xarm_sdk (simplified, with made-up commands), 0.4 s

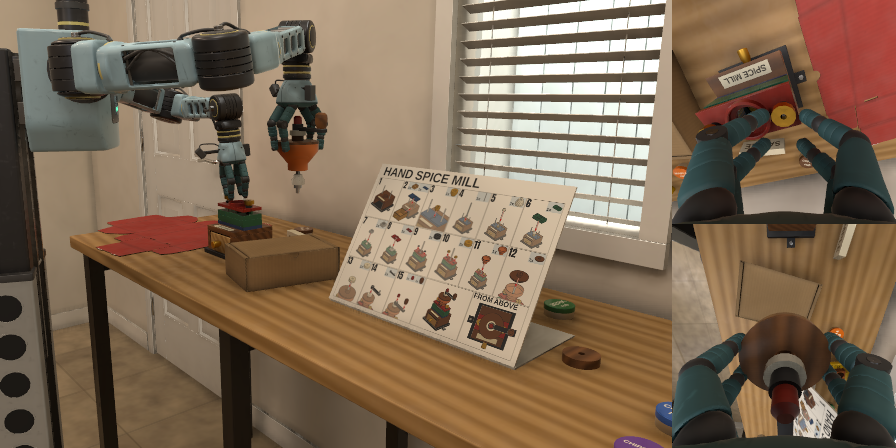R 490 -157 302, 0 0 -100, 92 39 0, 76, tips 19 -45 131, 19 47 131, -19 47 131, -19 -45 131. L 404 142 154, 9 0 -100, -7 100 0, 30, tips 19 23 131, 19 -23 131, -19 -23 131, -19 22 131. Base. Camera 148 -1403 406, 32 92 -21, 95 -33 1
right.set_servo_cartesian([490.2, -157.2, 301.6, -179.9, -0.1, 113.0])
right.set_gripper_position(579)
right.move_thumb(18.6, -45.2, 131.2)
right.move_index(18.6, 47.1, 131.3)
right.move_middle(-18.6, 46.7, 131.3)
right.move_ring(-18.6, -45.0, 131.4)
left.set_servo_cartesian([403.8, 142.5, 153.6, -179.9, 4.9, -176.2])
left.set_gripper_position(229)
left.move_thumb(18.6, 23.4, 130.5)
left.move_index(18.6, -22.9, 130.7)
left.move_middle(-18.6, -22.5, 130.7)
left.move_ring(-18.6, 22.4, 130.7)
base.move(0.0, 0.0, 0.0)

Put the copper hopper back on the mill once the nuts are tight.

right.set_servo_cartesian([489.9, -157.0, 302.9, -179.9, -0.1, 113.0])
right.set_gripper_position(467)
right.move_thumb(17.7, -16.7, 128.0)
right.move_index(26.6, 5.1, 122.3)
right.move_middle(-10.6, 3.7, 122.3)
right.move_ring(-15.6, -5.0, 122.4)
left.set_servo_cartesian([403.3, 137.2, 153.3, -179.9, 4.8, -192.2])
left.set_gripper_position(161)
left.move_thumb(18.6, 18.1, 130.5)
left.move_index(18.6, -17.6, 130.7)
left.move_middle(-18.6, -17.4, 130.7)
left.move_ring(-18.6, 17.4, 130.7)
base.move(0.0, -0.1, 0.0)
